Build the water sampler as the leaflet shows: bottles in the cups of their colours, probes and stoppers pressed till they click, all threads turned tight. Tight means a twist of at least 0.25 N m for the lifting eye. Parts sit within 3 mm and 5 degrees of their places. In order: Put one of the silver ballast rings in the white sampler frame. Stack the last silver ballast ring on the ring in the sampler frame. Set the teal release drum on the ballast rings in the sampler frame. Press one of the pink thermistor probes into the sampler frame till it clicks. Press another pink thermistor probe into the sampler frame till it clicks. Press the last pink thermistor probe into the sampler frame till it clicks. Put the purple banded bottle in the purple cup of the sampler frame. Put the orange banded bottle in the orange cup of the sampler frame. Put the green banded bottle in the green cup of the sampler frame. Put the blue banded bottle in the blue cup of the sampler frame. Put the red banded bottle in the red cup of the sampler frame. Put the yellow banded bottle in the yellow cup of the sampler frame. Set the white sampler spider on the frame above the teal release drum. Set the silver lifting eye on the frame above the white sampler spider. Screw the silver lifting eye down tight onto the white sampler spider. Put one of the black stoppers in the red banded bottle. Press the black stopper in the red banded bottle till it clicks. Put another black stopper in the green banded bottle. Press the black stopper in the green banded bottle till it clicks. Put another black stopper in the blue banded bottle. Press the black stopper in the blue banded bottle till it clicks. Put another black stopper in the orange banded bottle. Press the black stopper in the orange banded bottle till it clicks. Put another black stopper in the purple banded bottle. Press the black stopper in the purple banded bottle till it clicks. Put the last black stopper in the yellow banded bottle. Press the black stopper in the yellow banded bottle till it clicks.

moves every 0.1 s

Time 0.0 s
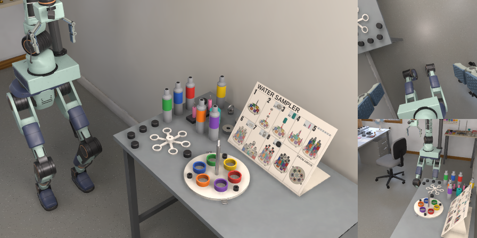C537 R377703639500600501421500439138e339652716

hold
hold
B501498502
B503496505
B505494507
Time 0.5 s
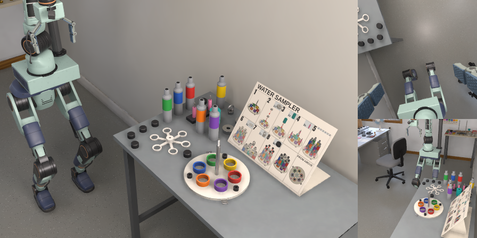C537 R378703638500600500421500439138e338652715

B506492509
B507491512
B509489514
B510487516
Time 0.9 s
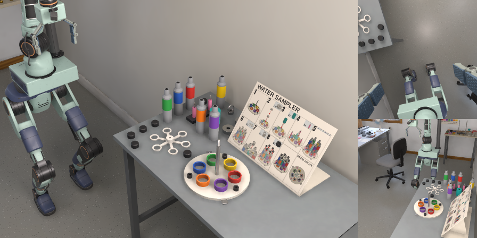C537 R380703635500600500423500436138e338652711

B512485518
B513483521
B514482523
B516480525
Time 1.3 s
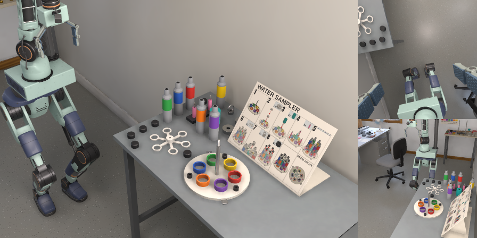C537 R383703630500600500427500431138e337652703

B517479526
B518477528
B520475530
B521474532
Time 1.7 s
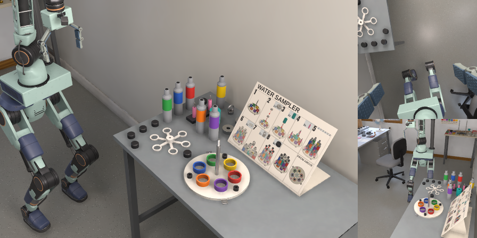C537 R389703623500600500434500425138e336652692

B522473534
B523472536
B525470537
B525469539
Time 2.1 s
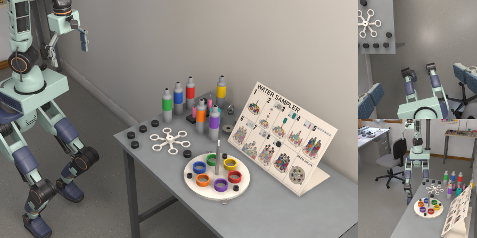C537 R398703615500600500443500418138e337652678

B526468540
B527467542
B528466543
B529465544
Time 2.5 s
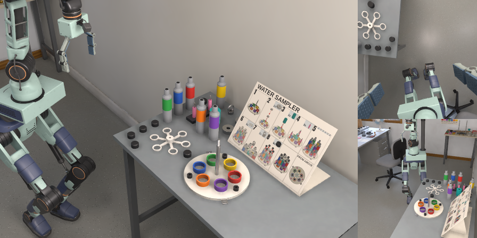C537 R408703607500600500454500411138e340652663

B530464545
B530464545
B531463547
B531462548
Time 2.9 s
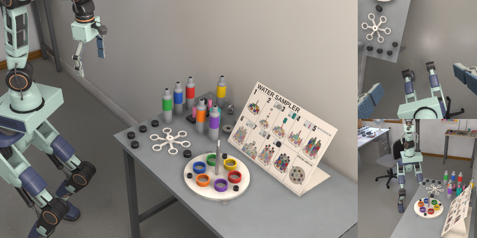C537 R419703601500600500465500406138e346652646

B532461549
B533461549
B533461549
B532461549
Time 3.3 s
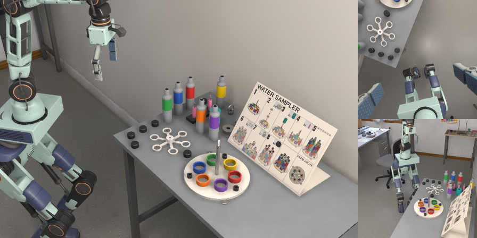C537 R436703594499600500481500402138e354652628

B533461550
B533461550
B533460550
B532461549
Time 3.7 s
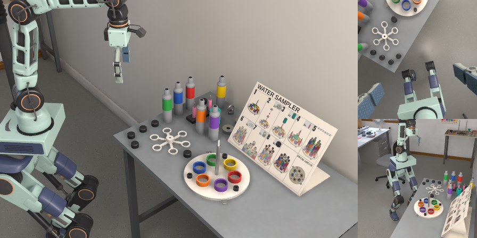C537 R451703591499600500496500400138e365652612

B532461549
B532461549
B532461549
B532462548
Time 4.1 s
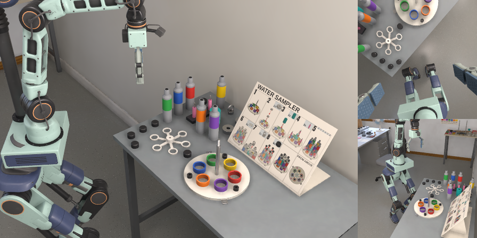C537 R464703590499600500509500400138e378652598

B532463547
B531464546
B530463546
B529464545
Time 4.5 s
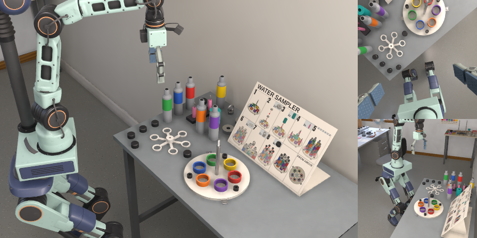C537 R481703591499600500525500403138e393652587

B528465544
B528466543
B527467541
B527468540
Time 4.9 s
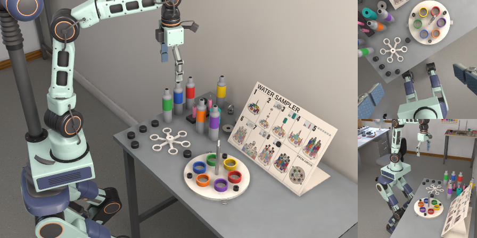C537 R494703594500600500537500407138e407652578

B526469539
B524471537
B523472535
B522472534
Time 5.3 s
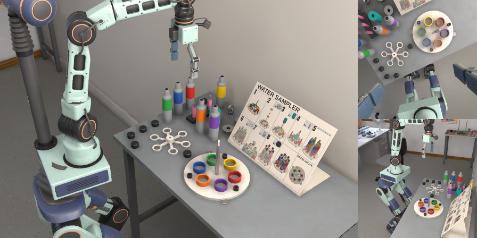C537 R505703598500600500547500412138e421652573

B521474533
B519476531
B518477528
B517478526
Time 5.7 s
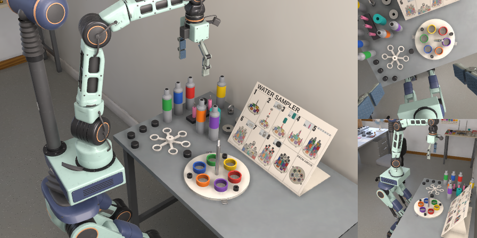C537 R512703601500600500554500416138e432652569

B516480524
B514482522
B513484521
B512486519
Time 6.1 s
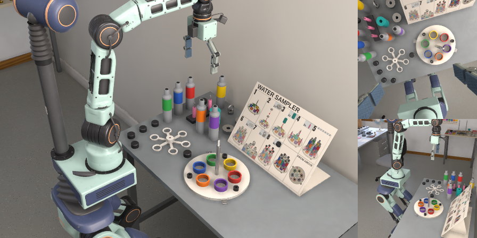C537 R519703605500600500561500420138e441652567

B510487516
B508489513
B507490512
B506492509
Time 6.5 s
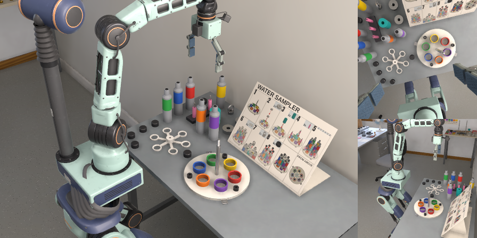C537 R523703607500600500564500423138e446652566

B505494507
B503497505
B501498502
hold
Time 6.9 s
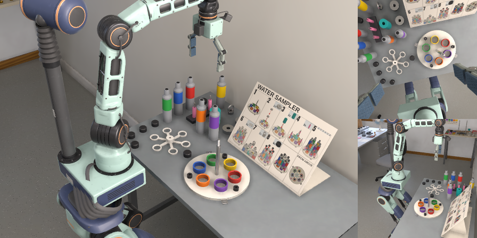C537 R524703608500600500564500424138e448652566

hold
hold
R500501502500500500460
R504507509500501499460
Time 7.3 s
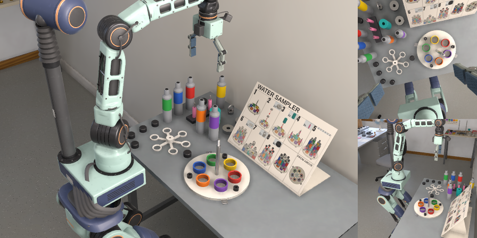C537 R524703608500600500564500423136e449652566

R508514519501501499460
R512522529502502498460
R516528535502503497460
R517532538503503496472
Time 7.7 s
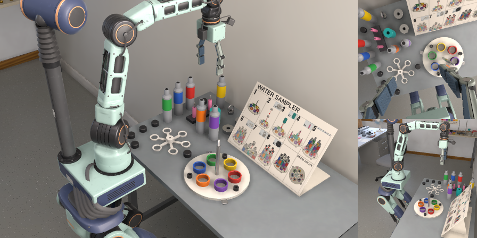C537 R530714621503600502561500421086e451653573

R518535539503503496500
R519536536503504496500
R520538536504504495500
R520540534504504494500
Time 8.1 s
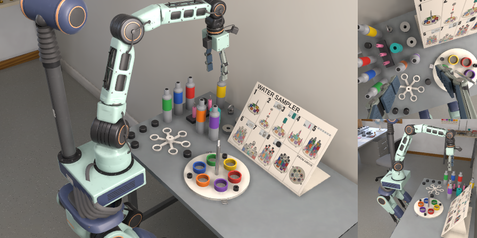C537 R538730637509599506557500418080e456657584

R520540532504504494500
R520543531504504494500
R521544529504504494500
R521544527504504494500e508516526
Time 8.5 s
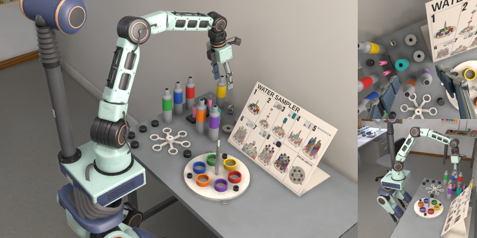C537 R546749650517598510551500414080e460663595

R521545524504505494500
R521546522504504494500
R522546521503504494500
R522547519503504494500
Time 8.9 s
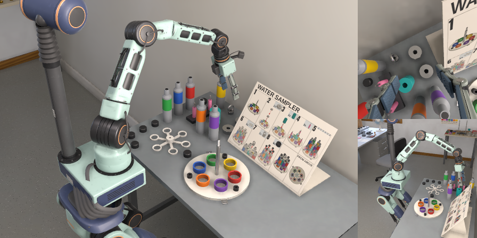C537 R555769659526596513545499411080e465672606

R521549518503504494500
R522549515503504495500
R522548514503504495500
R520546512502503495500
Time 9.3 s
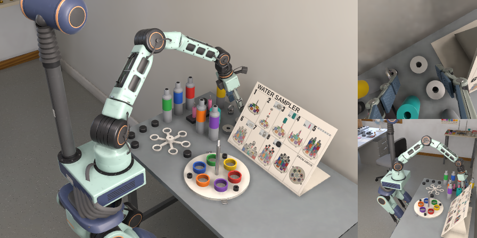C537 R565791666533593514540499408080e472684616

R518542510502502496500
R514533508502502497500
R511524505
R506512503
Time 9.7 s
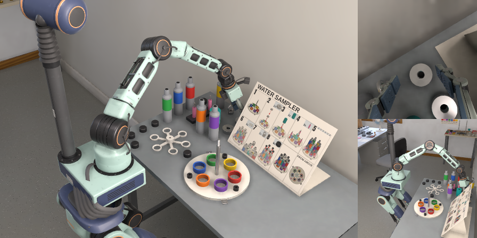C537 R570803668536592514538499407080e477694621

R502504501501500499500
hold
hold
R500508497499500500500
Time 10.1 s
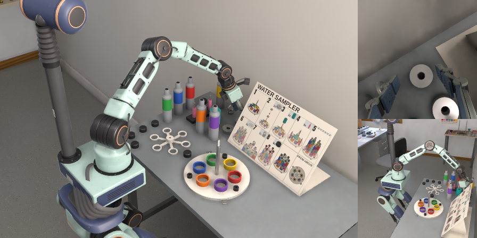C537 R570804669537592515538500407080e477695621

R499516495
R499520496e501510506
R500518498500501500500e501510506
R500510500
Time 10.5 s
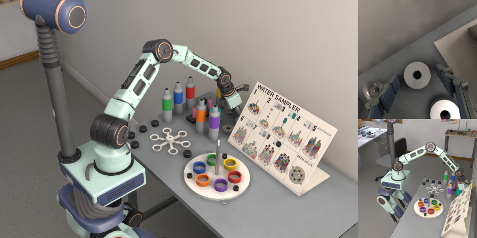C537 R570812667537592514537499407080e478698623

R500503500
hold
R500500501500500500460
R500500501500500500460
R500500500500500500460
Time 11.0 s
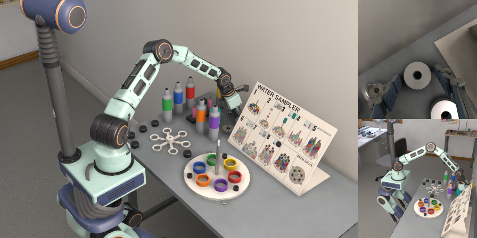C537 R570812667537592514537499407067e478699623

R500500499500500500460
R500500500500500500460
R500500500500500500490
R500500500500500500490
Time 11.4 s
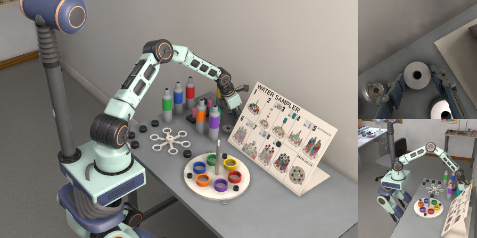C537 R570812667538592514537499407054e478699623

R500500500500500500490
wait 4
R500489500
R500476500
R500462501
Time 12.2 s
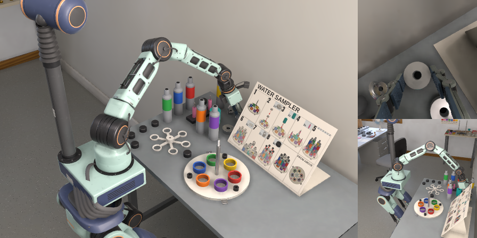C537 R570806667537592514537499407054e477696622

R500454500
R500449500
R500447499
R500447500
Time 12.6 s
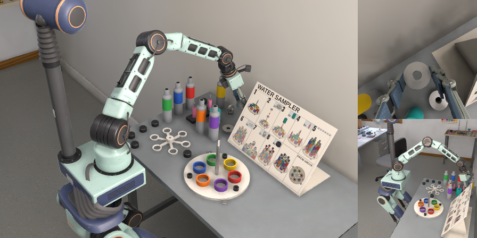C537 R570784667537592514537499407054e473687618

R500447500
R500451499
R499455496500499500500
R495464487500498500500
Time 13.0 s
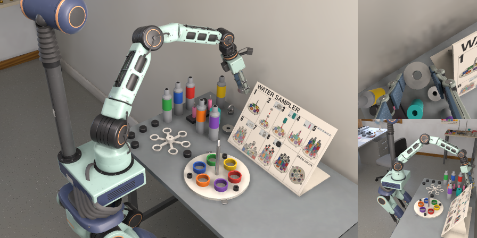C537 R569764667537592514538499408054e470680613

R491471476500497500500e486478482
R486481465500497500500
R483488457500496500500
R481494452500496500500
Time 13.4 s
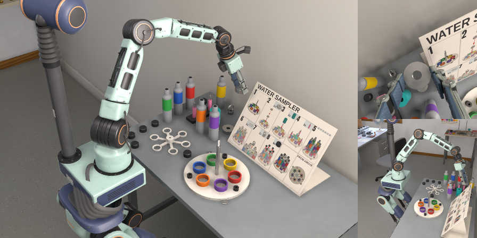C537 R564756650537592517543500410054e463668602

R480497451500496500500
R481499452499495500500
R481500451499495501500
R481499451499495501500
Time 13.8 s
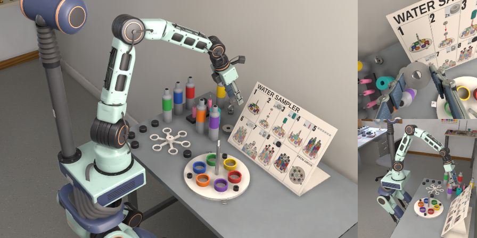C537 R556756632536591519549499413054e457658585

R481499451500495500500
R481499452500496500500
R481499451499496501500
R481499451499495501500
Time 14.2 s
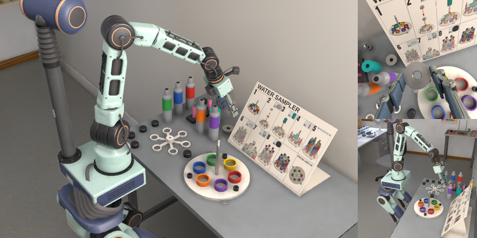C537 R547756608534592522555500417054e450652567

R481499451499495500500
R481499451500496500500
R481500452500496501500
R484501457499497501500
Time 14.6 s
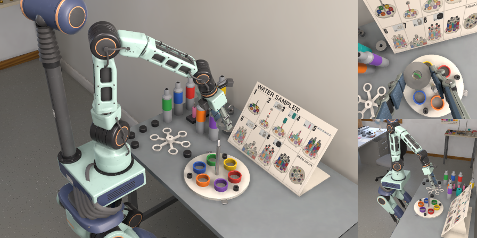C537 R539756587532592525561500421054e442651550

R486503463499498500500
R490507474499498500500
R494510485
R499507494
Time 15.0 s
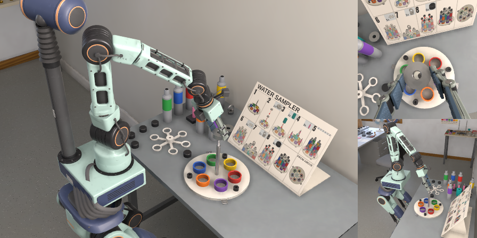C537 R535760577531592525563500422054e439651543

R500502499
hold
R500499500
R500500499
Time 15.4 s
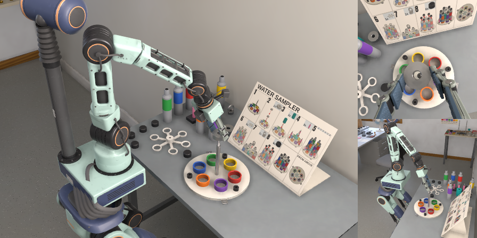C537 R536760577531592524563499422054e439651544

R500507499
R499514499
R499521500501500500500
R499525500
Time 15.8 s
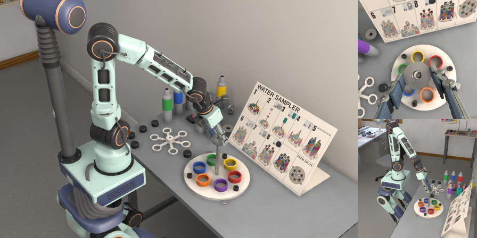C537 R535767576531592525563500422054e442651547

R499528500
R500528500
R498532501
R499536501
